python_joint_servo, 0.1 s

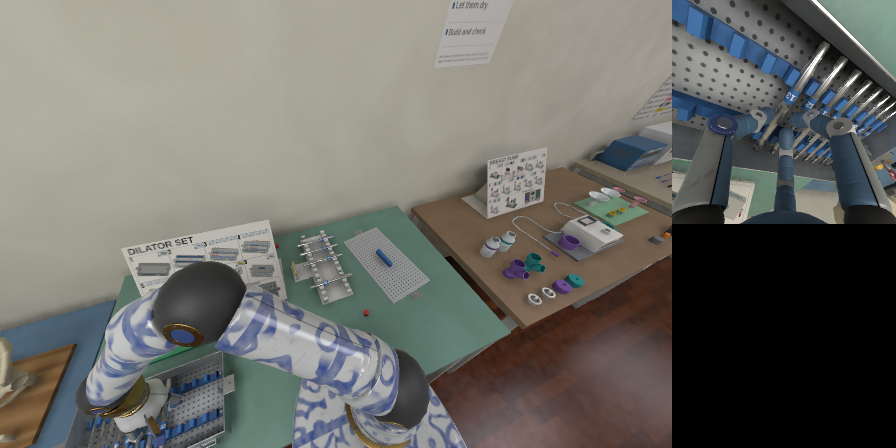R joints -57 46 18 95 -19 32 -7, 237 511 45, 2 17 -99, -2 99 17, 18, tips 0 -21 147, 12 10 144, -11 10 144. Torso joints 580. Base. Camera 17 124 768, 67 -25 -70, -34 -94 0
arm.servo_j([-0.997, 0.798, 0.309, 1.663, -0.340, 0.563, -0.119])
arm.gripper.move(0.018)
arm.move_thumb(0.000, -0.021, 0.147)
arm.move_index(0.012, 0.010, 0.144)
arm.move_middle(-0.011, 0.010, 0.144)
torso.move(0.580)
base.move(0.000, 0.000, 0.000)

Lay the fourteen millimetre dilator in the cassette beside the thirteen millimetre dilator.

arm.servo_j([-0.968, 0.728, 0.341, 1.666, -0.317, 0.632, -0.145])
arm.gripper.move(0.020)
arm.move_thumb(0.000, -0.020, 0.147)
arm.move_index(0.014, 0.010, 0.146)
arm.move_middle(-0.014, 0.010, 0.146)
